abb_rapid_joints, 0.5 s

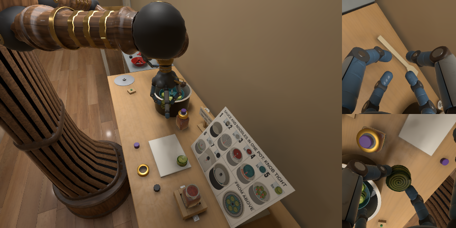R joints 46 99 -115 122 83 -68 -89, 552 -211 211, -1 -8 -100, -96 27 -2, 46, tips 0 -33 178, 127 0 171, 0 32 178, -127 0 172. L joints 67 77 -122 123 6 -64 -80, 697 320 169, 76 10 -64, 62 20 76, 46, tips 0 32 179, 33 0 179, 0 -33 178, -33 0 179. Torso joints 448. Base. Camera 309 -892 804, 27 67 -69, 94 -35 3
T_ROB_R: MoveAbsJ [46.2,99.3,-115.1,122.2,83.3,-68.1,-88.7], vmax, fine, tool0;
T_ROB_R: g_MoveTo 45.8;
T_ROB_R: Set_thumb [0.0,-32.9,178.3];
T_ROB_R: Set_index [126.7,0.0,171.4];
T_ROB_R: Set_middle [-0.1,32.5,178.2];
T_ROB_R: Set_ring [-126.6,0.0,171.5];
T_ROB_L: MoveAbsJ [67.1,77.1,-122.4,122.8,6.4,-64.4,-79.9], vmax, fine, tool0;
T_ROB_L: g_MoveTo 45.7;
T_ROB_L: Set_thumb [0.0,32.5,178.7];
T_ROB_L: Set_index [32.6,0.0,178.7];
T_ROB_L: Set_middle [-0.1,-32.8,178.4];
T_ROB_L: Set_ring [-32.7,0.2,178.8];
Set_torso [447.7];
Set_base [0.0,0.0,0.0];

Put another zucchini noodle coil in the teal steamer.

T_ROB_R: MoveAbsJ [30.7,97.0,-113.0,110.6,87.3,-72.2,-92.0], vmax, fine, tool0;
T_ROB_R: g_MoveTo 31.7;
T_ROB_R: Set_thumb [0.0,-31.5,177.7];
T_ROB_R: Set_index [130.9,0.0,168.9];
T_ROB_R: Set_middle [0.0,30.3,177.8];
T_ROB_R: Set_ring [-131.1,0.0,168.9];
T_ROB_L: MoveAbsJ [67.2,77.2,-122.3,123.1,6.5,-64.4,-79.9], vmax, fine, tool0;
T_ROB_L: g_MoveTo 45.3;
T_ROB_L: Set_index [33.2,0.0,178.7];
T_ROB_L: Set_ring [-32.3,0.2,178.7];
Set_torso [445.9];
